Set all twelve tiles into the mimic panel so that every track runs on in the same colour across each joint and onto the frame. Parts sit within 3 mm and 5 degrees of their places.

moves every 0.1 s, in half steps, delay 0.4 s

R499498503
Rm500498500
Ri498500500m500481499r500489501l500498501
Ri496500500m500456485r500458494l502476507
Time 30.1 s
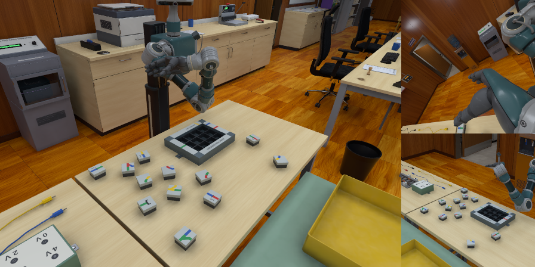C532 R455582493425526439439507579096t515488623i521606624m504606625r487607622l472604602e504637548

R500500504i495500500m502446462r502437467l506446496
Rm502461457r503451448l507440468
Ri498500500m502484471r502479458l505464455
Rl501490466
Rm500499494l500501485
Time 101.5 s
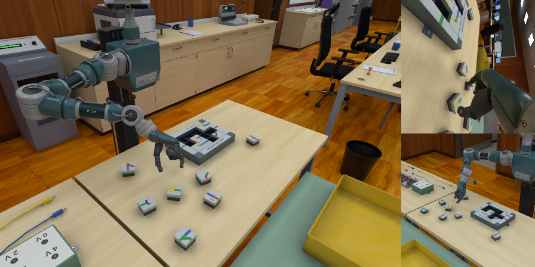C532 R478646424518579442595501530039t515509624i515584625m506544574r490540566l479539559e365595443

R566498471496540500500e602518493
R564500472496540502500e603518499
R564500472496540502500
R562506471496540502500
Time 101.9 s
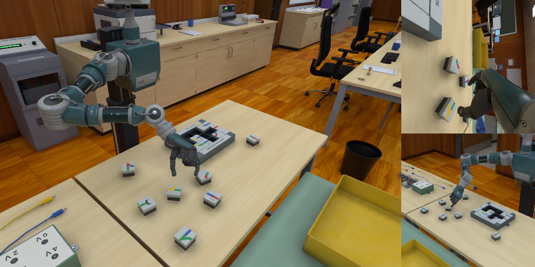C532 R491647417501579438600500502039t515509624i515584625m506544574r490540566l479539559e383602438

R558508473496540502500
R549510477498540501500
R538510483498538501500
R526510489498530501500
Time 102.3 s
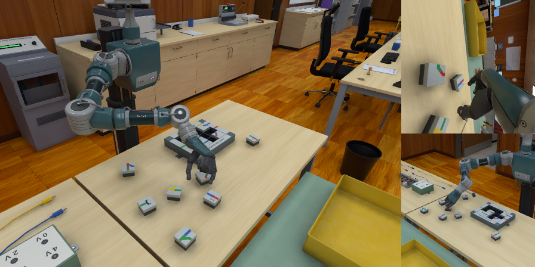C532 R504647411483578439597500474039t515509624i515584625m506544574r490540566l479539559e404605438

R517506494498520501500
R508502498498510501500
R501500502498504501500
hold
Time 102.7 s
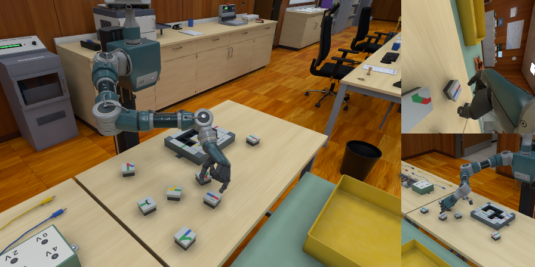C532 R513650406467577445586500449039t515509624i515584625m506544574r490540566l479539559e424608442

hold
hold
R498514496498502501500
R495530491496502502500
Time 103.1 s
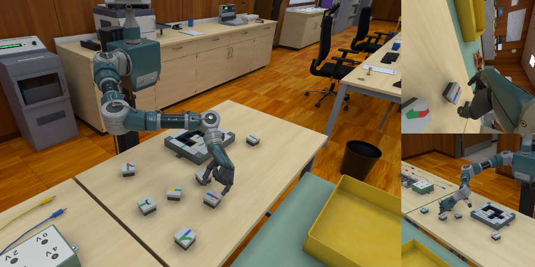C532 R515650405463576447582500443039t515509624i515584625m506544574r490540566l479539559e430608445

R495538494
R497532499498500501500t500502500i500497500
R498522501t500508500i500491500e504504503
R499512503t500511500i500489500
R499502503t500503500i501496500
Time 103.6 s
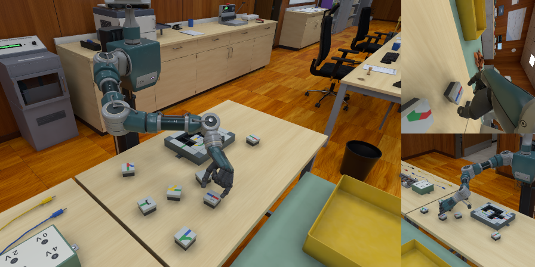C532 R514654404462576447582500442039t515509624i515584625m506544574r490540566l479539559e430610445

Rt501512498i502488498m500500498r500500498l500500499
Rt502524494i503476494m500500497r500500497l501500497
Rt503531491i504469490m500500497r500500497
Ri504470491m500500497r500500497l501501497
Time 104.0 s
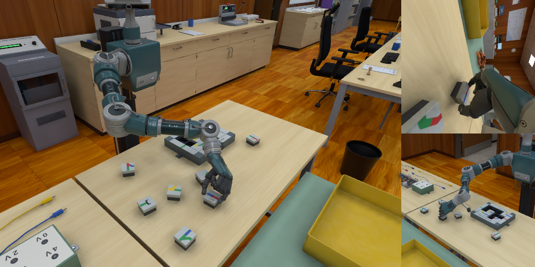C532 R514659403461575446582500442029t515516625i515576625m506544574r490540566l479539559e430611446

Rt503530492i504469491m500500497r500500497
R501498502t502527493i502471492m500500497r500500497l500500498
R501484502t502525494i501473493m500500497r500500497l500500498
R500464504t503523495i501476494m500500497l500500498
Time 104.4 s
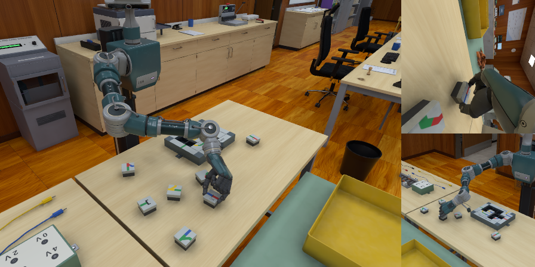C532 R514659403462575446582500442025t515519624i516575625m506544571r490540563l479539556e430611446

R498442505500498500500t502520496i501479495m500500497r500501497l500501498
R496434511500494500500t502517497i501482496m500500497l500501498
R497444526500482500500t501515497i501484497m500501498
R497462547500468500500t501515497i502485497m500501498r500501499l500501499
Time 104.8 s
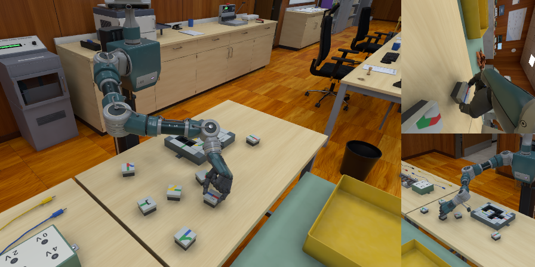C532 R514657403462575446582500442026t515519624i516575625m506544567r490540559l479540554e430611446

R497480569500460500500
R497492587500458500500r500501499e457496486
R498500598500460500500t501517497i503483496r499501499e466500490
R498500602500460500500t501518497i503482496r499502499e471500492
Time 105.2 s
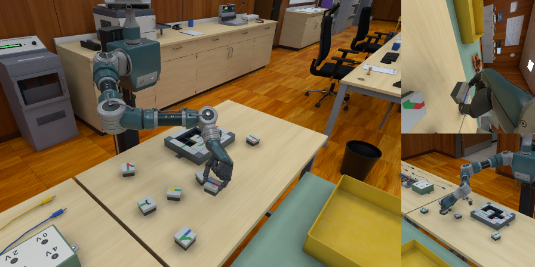C532 R514646407467575443586500450027t516518624i514574625m506545563r490541557l478541551e427607443

R497500605502460499500
R497498605502460499500t501520496i502481496
R496498603500460500500i502480496
R498500602500458500500
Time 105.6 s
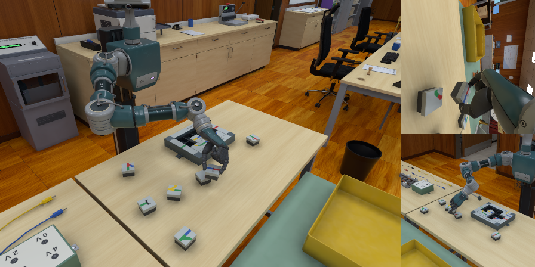C532 R514644424485575436597500477027t516518624i515574625m506545562r490542556l478541551e419606440

R498500602501460502500
R497498600503460501500i502481495e497496499
R498498602502460499500t501518497i502482496
R497500600500460500500i502483496
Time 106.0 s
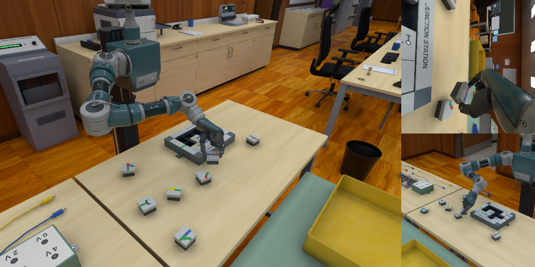C532 R514644444504575434600500506027t516518624i516574625m506545562r490543556l478542551e415607440

R498502598500458500500i501483496
R499500590500458500500t501518497i501484496
R497502582502460499500
R498506571502460499500
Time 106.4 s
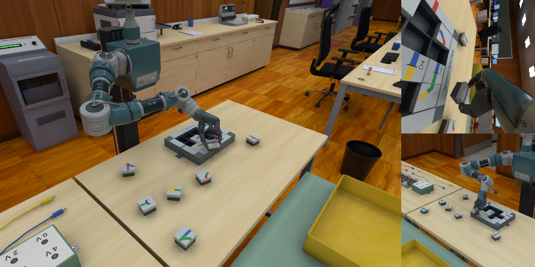C532 R515644465523575438594500534027t516517624i516574625m506545562r490543556l478542551e414607440

R497508555501464502500
R498506541500468500500
R499506530500476500500t501519496i502482496e495488496
R498506519500486500500
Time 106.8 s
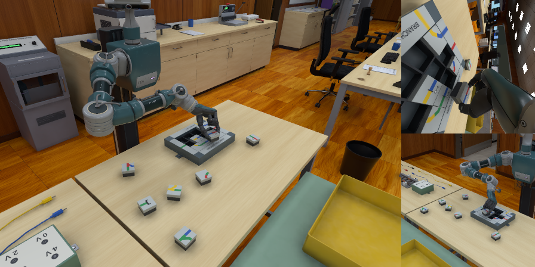C532 R515645483540575448580500560027t516517624i515574625m506545562r490543556l478542551e416608440

R498502510500494500500
hold
R499500503502498499500
hold
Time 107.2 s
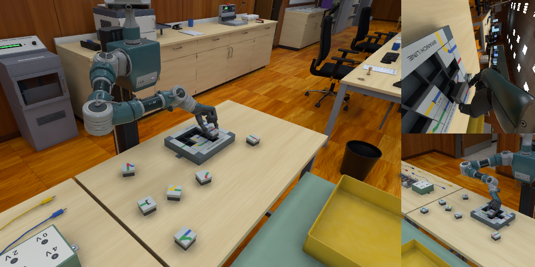C532 R515647491549576457566500575027t516517624i515574625m506545562r490543556l478542551e416607440

R501500502500500500500
hold
hold
R506504499497500517500
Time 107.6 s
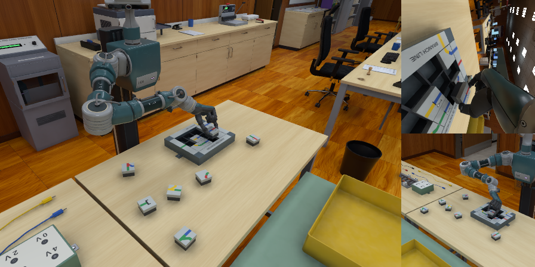C532 R515647492550576458565499576027t516518624i515574625m506545562r490543556l478542551e416606440

R512512496495498530500t500518496i502483496
R514520497496498531500
R507526501497498524500
R506518504
